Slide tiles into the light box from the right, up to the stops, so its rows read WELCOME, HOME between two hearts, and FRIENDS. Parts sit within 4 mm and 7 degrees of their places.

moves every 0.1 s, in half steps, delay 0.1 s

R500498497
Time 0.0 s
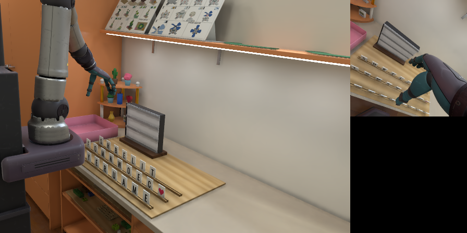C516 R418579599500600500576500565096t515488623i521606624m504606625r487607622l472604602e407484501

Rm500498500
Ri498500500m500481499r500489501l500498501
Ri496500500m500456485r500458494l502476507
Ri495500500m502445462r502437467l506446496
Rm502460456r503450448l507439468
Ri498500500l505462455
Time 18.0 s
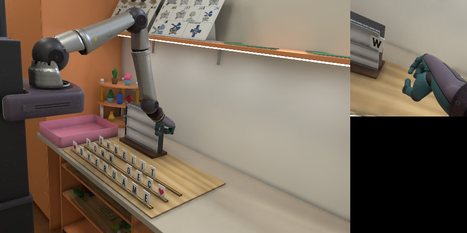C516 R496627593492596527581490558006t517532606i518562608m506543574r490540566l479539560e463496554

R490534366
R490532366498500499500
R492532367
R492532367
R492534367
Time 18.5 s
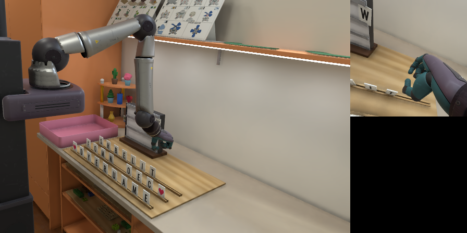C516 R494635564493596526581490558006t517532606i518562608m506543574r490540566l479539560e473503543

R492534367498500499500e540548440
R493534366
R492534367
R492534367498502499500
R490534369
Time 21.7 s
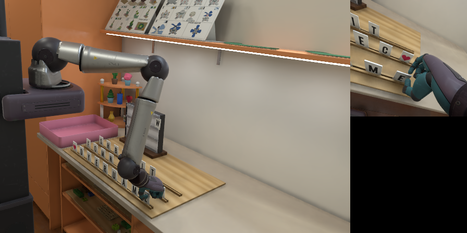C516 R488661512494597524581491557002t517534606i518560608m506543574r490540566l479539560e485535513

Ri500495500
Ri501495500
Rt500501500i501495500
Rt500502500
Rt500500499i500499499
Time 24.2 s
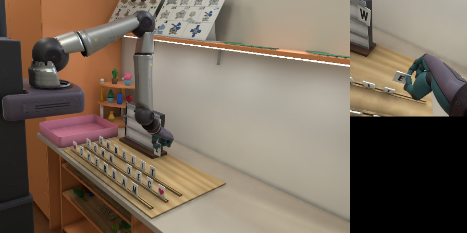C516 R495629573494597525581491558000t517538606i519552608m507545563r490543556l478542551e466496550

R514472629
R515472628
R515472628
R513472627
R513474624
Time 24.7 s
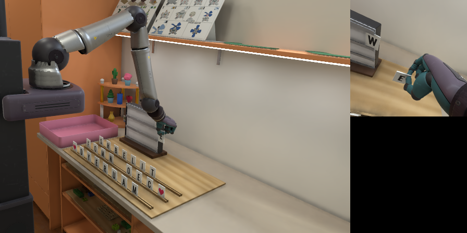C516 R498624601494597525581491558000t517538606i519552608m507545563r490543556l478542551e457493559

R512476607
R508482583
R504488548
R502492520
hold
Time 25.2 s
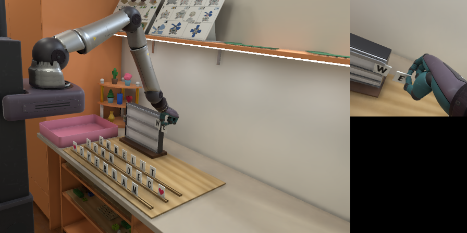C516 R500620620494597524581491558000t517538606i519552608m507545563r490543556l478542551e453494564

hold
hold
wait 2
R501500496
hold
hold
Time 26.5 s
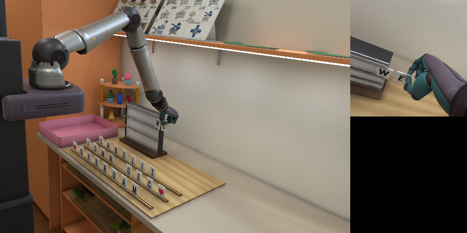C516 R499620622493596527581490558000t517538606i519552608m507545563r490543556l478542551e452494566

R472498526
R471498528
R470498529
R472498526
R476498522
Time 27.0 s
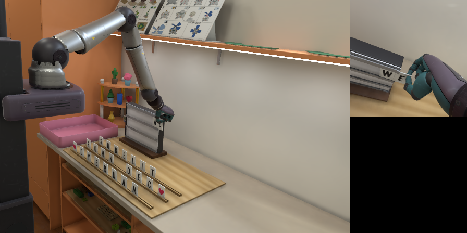C516 R493620628493596527581490558000t517538606i519552608m507545563r490543556l478542551e446495571

R486498514
R493498505
hold
hold
Rt502512493i502488491
Rt501504498i501496498
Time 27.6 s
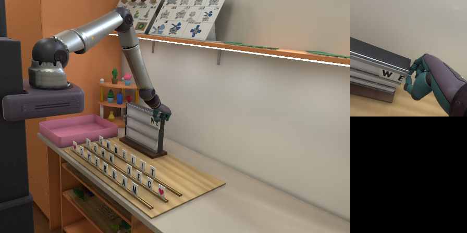C516 R490620631493596527581490558000t517538606i519552608m507545563r490543556l478542551e444495572

Rt500499500i500501500
Rt499496500i499503500
Rt500494501i499505500
Rt500491500i498511499m500499505r500498504l500500503
Rt501496500i499508500m500498507r500499504l500499503
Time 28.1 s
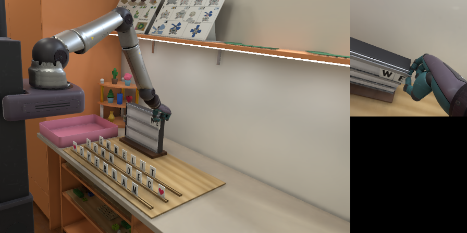C516 R490620631493596527581490558002t517534607i519556608m507545563r490543556l478542551e444495572

Rt500499500i499504500m500498507r500498507l501498506
R502498494t500502500m500500506l500499503
R515498479m500500504r500500504l500500503
R528498461r500500502l500500502
R525510443m500500502r500500502
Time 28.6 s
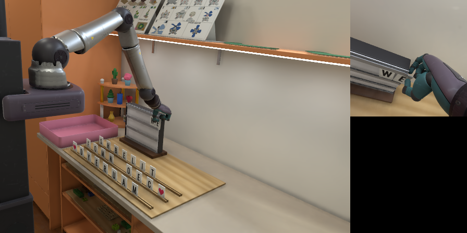C516 R491620630493596527581490558006t517532607i518562608m507543573r490541564l478540557e446495570

R506524431
R473544427r500500501l500500501
R447558424498500499500
R432566422l501499501
R428570421497500500500e490548531
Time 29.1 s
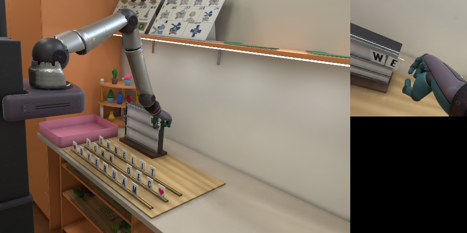C516 R489627615493596527581490558006t517532606i518562608m507543574r490541566l478540559e449498570

R428570421497500500500
R431570421
R431574423
R434574429498500499500
R447568442
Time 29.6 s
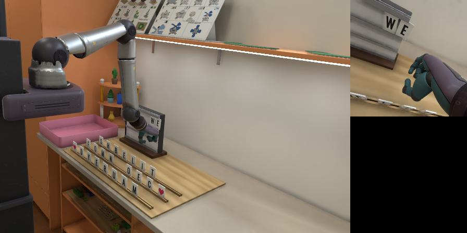C516 R474643599493597525581491558006t517532606i518562608m507543574r490540566l479539560e448511576

R461556456
R479536475
R490516487
hold
hold
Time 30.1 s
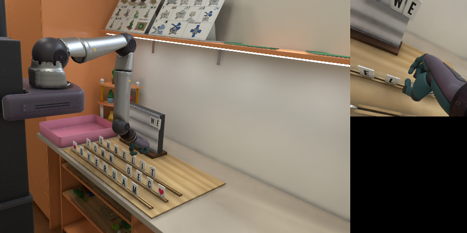C516 R467652592494597525581490558006t517532606i518562608m507543574r490540566l479539560e448520577

hold
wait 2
R491516508
R483534517
R479550522
R485550518e484550516
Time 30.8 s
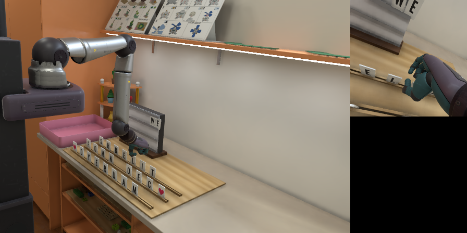C516 R466655594494597525581491558006t517532606i518562608m507543574r490540566l479539560e447524579

R489534509
hold
hold
Rt500504500i501494500
hold
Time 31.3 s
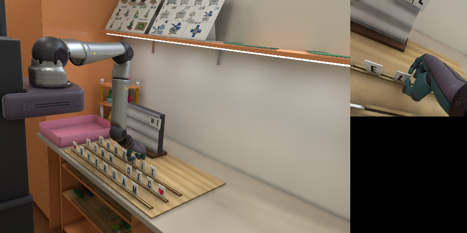C516 R464661596494597524581491558006t517532607i518562608m507543574r490540566l479539560e445529580

Rt500504500i501494500
Ri500494500
Ri500494499
Rt500501500
R500496497t500498499i500499499
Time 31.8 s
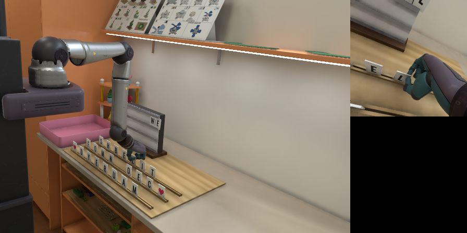C516 R464661596494597524581491558000t517537607i519553608m507543574r490540566l479539560e445528580

R501474498t501504497i501495497m500500499r500500499l500500499
R504448498t502511493i503489493m500500497r500500497l500500497
R519420506t502515491i503486490
R535404514i503487491m500500497r500500497l501500497
R555398525t502516491i503486490m500500497r500500497l501501497
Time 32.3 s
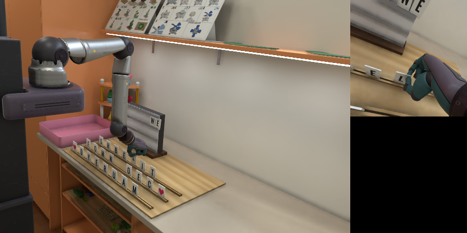C516 R466652597494597525581491558000t518537605i519551607m507543572r490540563l479539557e446517579

R568400531m500500497
R575404532m500500497r500500497l500500498e510406461
R578406535500498500500m500500497l500500498e509414458
R580410539m500500497r500501497l500500498e511424457
R582416546e512436458
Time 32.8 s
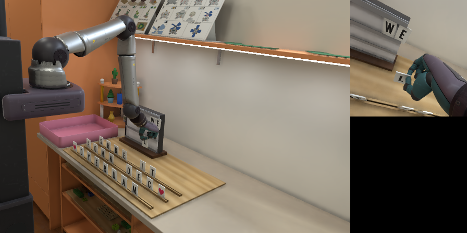C516 R480632604494597524581491558000t518538606i519551608m507543567r491540559l479540553e448497571

R586432557m500500497l500501499
R584450565m500501498r499501499l500501499
R575470563
R557484553
R534494531m500501499r500501499l500501499
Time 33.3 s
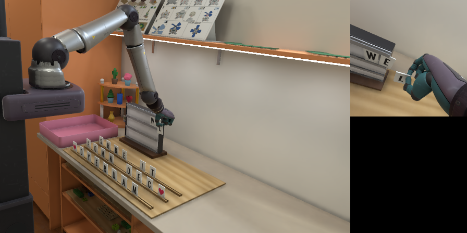C516 R498620617493597524580491559000t518538606i519551608m507544564r490542557l478541552e452493564

hold
hold
hold
hold
hold
R497500500505500504500
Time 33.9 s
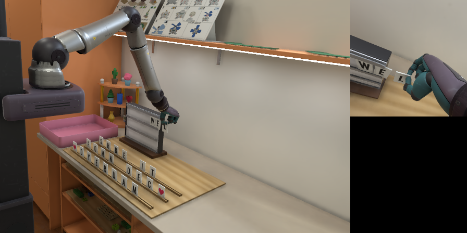C516 R501620620494597524580491559000t518538606i519551608m507545563r490543556l478542551e453494564

R495500503509500508500
R492500506512500510500
R491498508514500509500
R485498511
R480498517
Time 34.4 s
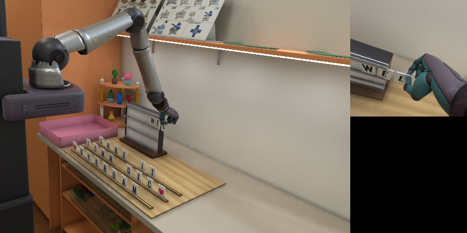C516 R499620622488594531581491558000t518538606i519551608m507545563r490543556l478542551e458495560

R476498522502500501500
R472498526
R471498528
R470498529
R472498526
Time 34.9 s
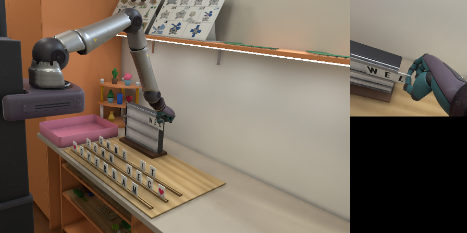C516 R493620628488594532581491558000t518538606i519551608m507545563r490543556l478542551e453495565

R476498522
R486498514
hold
hold
hold
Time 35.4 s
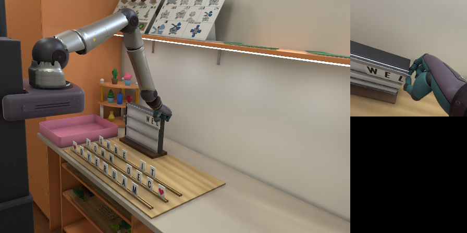C516 R490620631488594532581491558000t518538606i519551608m507545563r490543556l478542551e450495568

hold
hold
R497498500
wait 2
Rt502512493i502488492
Rt501504498i501496498
Rt500499500i500501500
Rt500497500i499503500
Rt500494501i499506500
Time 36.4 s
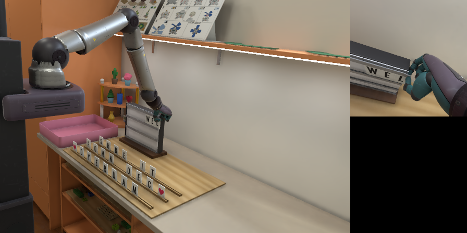C516 R490620631488594532581491558000t518536606i519552608m507545563r490543556l478542551e450495568

Rt500491502i498512500m500499505r500500503l500499504
Rt500495500i499512500m500498507r500499504l500499503
Rt500500499i499509500m500498507r500498507l501498505
R504498493t500503499i500502500m499500506r500499504l500500503
R518498476i500497500m499500504r500500503l500500503
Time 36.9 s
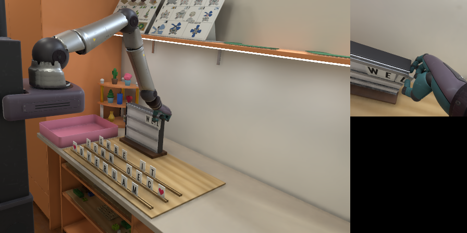C516 R490620632488594532581491558008t518531606i518566608m507543571r490541562l478540556e450495568

R533498455m500501503r500500502l500500502
R536506423m500500502r500499503e538496461
R528516398498500499500r500500502l500500501e538498461
R511530381r500500502l500500501
R501536375497502497500r500500501
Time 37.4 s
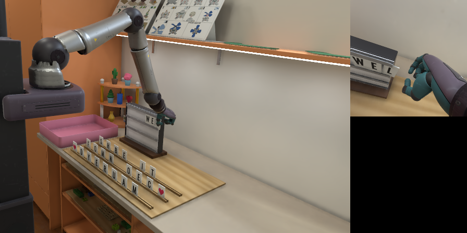C516 R496622616488594531581491558006t518532606i518562608m506543574r490541566l478540558e457495561

R495542373
R492542373497500497500
R492542373496500499500l501499501
R492540373496500499500
R492542373497500497500
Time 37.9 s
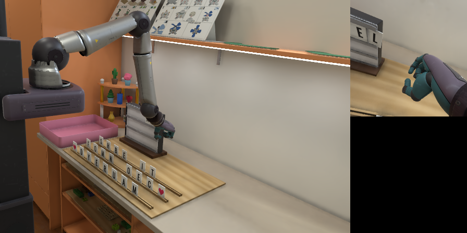C516 R495631589490595529581491558006t518532606i518562608m506543574r490540566l479539559e465499553

R492542373497500497500
R491542374497500497500
R492540373497500497500e538546459
R492542373497500497500
R492542373497500497500
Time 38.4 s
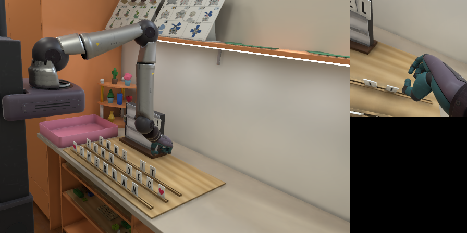C516 R494640562492596527581491558006t518532606i518562608m506543574r490540566l479539560e474508544

R492546376497500497500
R491548380
R493548400
R495544425498502499500
R496530458
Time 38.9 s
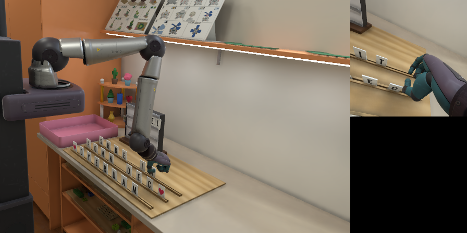C516 R493650539493596525581491558006t518532606i518562608m506543574r490540566l479539560e481520532

R497514482
hold
hold
R488516508
R481534516
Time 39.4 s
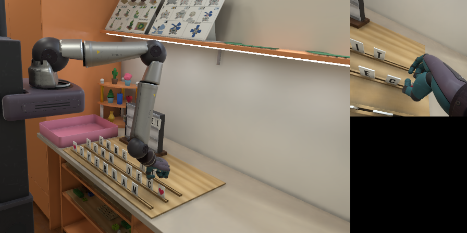C516 R492653537494597525581490557006t518532606i518562608m506543574r490540566l479539560e482523531

R478548520
R483548517
R489534509
hold
R497504500500498500500
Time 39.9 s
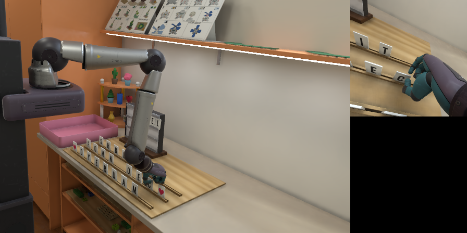C516 R489661540494597525581491557006t518532606i518562608m506543574r490540566l479539560e481531532

Rt500504500i501495500
hold
Rt500504500i500495500
Ri500495500
Ri500495500
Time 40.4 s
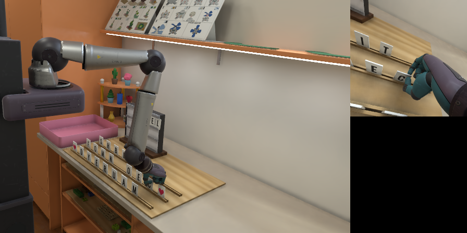C516 R489661540493597525581491558000t518537606i518557608m506543574r490540566l479539560e481531532

Rt500501500i501495500
Rt500499499i500498499
Rt501506496i502493495m500500498r500500498l500500498
Rt501512493i502489492m500500497r500500497
Rt502515492i503487492m500500497r500500497l501500497
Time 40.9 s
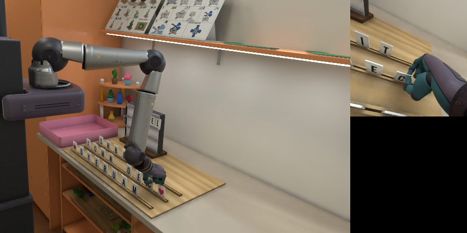C516 R489661540493597525581491558000t518538605i520552607m506543572r490540565l479539558e481531532

R498494499t502514492m500500497r500500497
R498468499t502515492i502486491m500500497r500500497l501501497
R499438502t503515491m500500497r500500497
R501404514i503486490m500500497r500500497l500500498e488406521
R504386532m500500497r500500497l500500498
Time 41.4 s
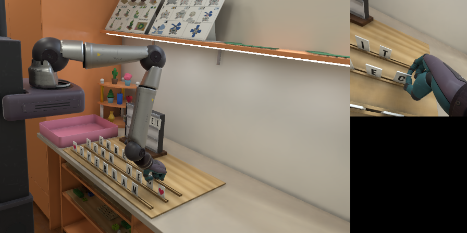C516 R489653541493597525581491558000t517538606i519552608m506543568r490540560l479540554e481523533

R510396566
R512418597m500500497r500501498l500501498
R514442622
R515454634
R517460638m500501499r499501499l500501499
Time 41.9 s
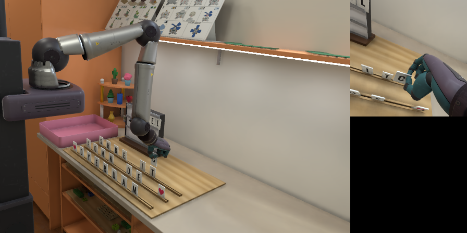C516 R492636561493597525581491558000t517538606i519552608m506543564r491541558l479541552e472503544

R518462636
R518460636
R517460635m500501499r500501499e449468554
R517460635
R518462636
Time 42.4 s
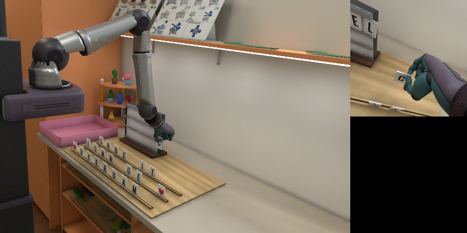C516 R496628590493597525581491558000t517538606i519552608m506545563r490542556l478541551e462495556

R518462636
R518462630
R515466615
R510472590
R507482553
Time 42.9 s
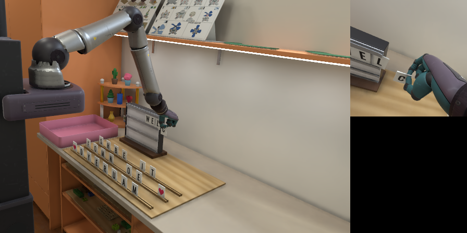C516 R500621617493597524581491558000t517538606i519552608m506545562r490542556l478541551e455494563

R503490524
hold
hold
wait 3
R500500494
hold
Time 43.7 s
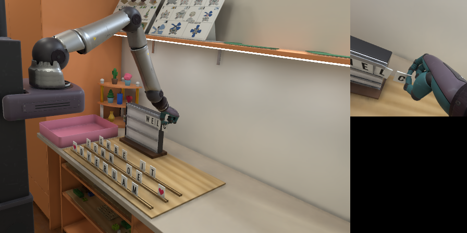C516 R500620620493597525581491558000t517538606i519552608m506545562r490542556l478541551e454494564

hold
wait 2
R495498503503500503500
R489496509506500505500
R483496517
R478498520
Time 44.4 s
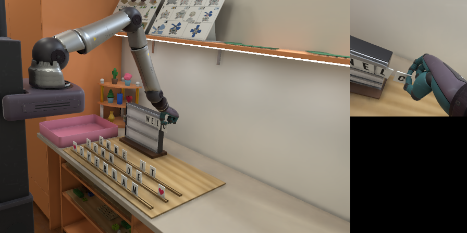C516 R499620621492596526581491558000t517538606i519552608m506545562r490542556l478541551e455494563

R474498525
R472498526
R471498528
R471498528
R474498525
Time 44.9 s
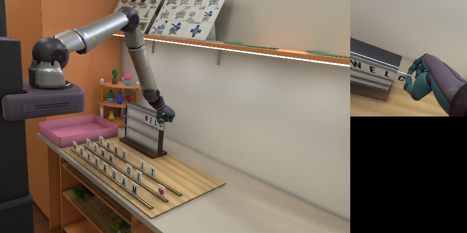C516 R494620627491596527581491558000t517538606i519552608m506545562r490542556l478541551e449494568

R478498523
R486498514
hold
hold
hold
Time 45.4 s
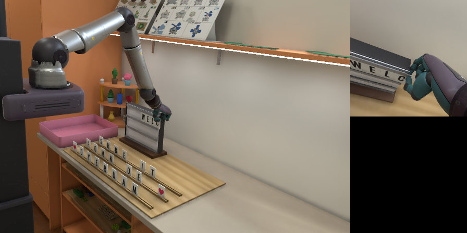C516 R490620631491596527581491558000t517538606i519552608m506545562r490542556l478541551e446495571

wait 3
R498498499
hold
hold
Rt502508496i501492496
Rt501500500i500499500
Rt500498500i500502500
Rt500496500i500505500
Rt500492501i499510500m500500502r500499502l500499501
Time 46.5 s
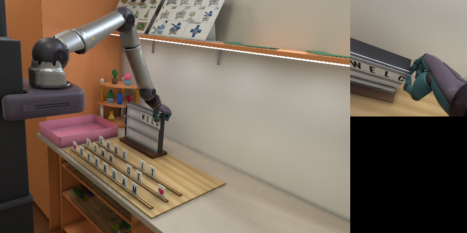C516 R490620631491596527581491558000t517537606i519553608m506545562r490542556l478541551e446495571

Ri499511499m500499506r500497503l501497503
Rt500498500i499509499r500499506l500498505
Ri499503500m500500506r500499504
R510498485i500499501m500500506r500500503l500500502
R527496465i500497501r500500502l501500502
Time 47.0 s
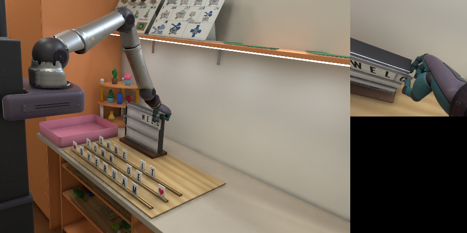C516 R490620631491596527581491558008t517532606i518565607m506544570r490540562l478539556e446495571

R530504439m500500502r500500502
R514516415m500500502r500500502l501500502e532498472
R486534399r500500502l500500502e520506486
R461544391498500499500r500500502e510512498
R447552387e512522502
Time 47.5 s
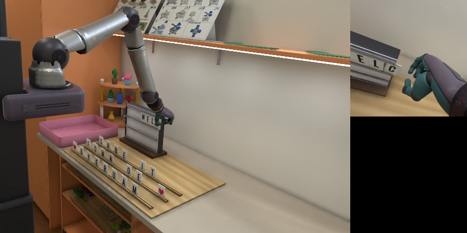C516 R493623617491596527581491558006t517532606i518562608m506544574r490540565l479539559e452495566

R442554386l500500501
R441556384498500499500
R441556384
R441556384498500499500
R441556384498500499500
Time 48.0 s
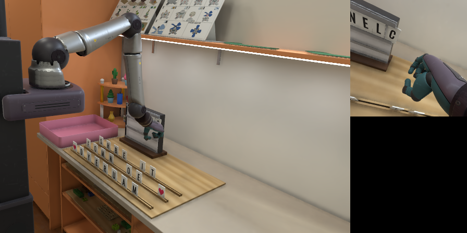C516 R480635593493596526581491558006t517532606i518562608m506544574r490540566l478539560e456503566

R442556386e526576501
R441560387498500499500e528586498
R448560401498500499500e526592494
R458558420e523588491
R473544446
